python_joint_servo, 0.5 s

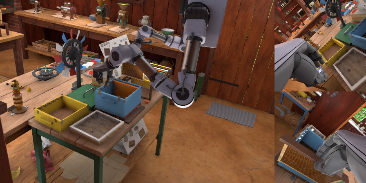R joints -1 32 112 72 -86 -58, 404 -282 309, 3 10 -99, 25 96 11, 12, tips 15 34 124, 22 61 125, 5 61 125, -12 42 56, -28 39 51. L joints -6 36 132 43 -75 -2, 431 299 407, 8 -5 -100, -87 48 -9, 23, tips 15 -28 124, 22 -66 125, 5 -66 125, -11 -40 66, -27 -38 59. Torso joints 788. Base. Camera 60 1400 962, 16 -88 -46, -97 -22 8
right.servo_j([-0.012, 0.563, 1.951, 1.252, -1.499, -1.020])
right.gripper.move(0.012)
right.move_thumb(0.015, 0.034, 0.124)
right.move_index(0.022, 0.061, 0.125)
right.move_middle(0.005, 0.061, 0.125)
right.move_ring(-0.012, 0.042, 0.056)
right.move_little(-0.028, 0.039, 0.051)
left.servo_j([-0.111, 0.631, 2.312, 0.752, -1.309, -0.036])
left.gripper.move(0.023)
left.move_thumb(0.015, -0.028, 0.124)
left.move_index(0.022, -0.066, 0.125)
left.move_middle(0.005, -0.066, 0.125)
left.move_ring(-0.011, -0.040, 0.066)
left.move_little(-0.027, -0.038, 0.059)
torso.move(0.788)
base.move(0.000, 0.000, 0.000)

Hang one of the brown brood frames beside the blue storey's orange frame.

right.servo_j([0.139, 0.171, 1.941, 0.909, -1.731, -0.996])
right.gripper.move(0.001)
right.move_thumb(0.019, 0.064, 0.111)
right.move_index(0.021, 0.044, 0.119)
right.move_middle(0.005, 0.046, 0.118)
right.move_little(-0.027, 0.039, 0.052)
left.servo_j([-0.112, 0.632, 2.312, 0.753, -1.307, -0.035])
left.move_thumb(0.014, -0.028, 0.124)
left.move_ring(-0.012, -0.041, 0.065)
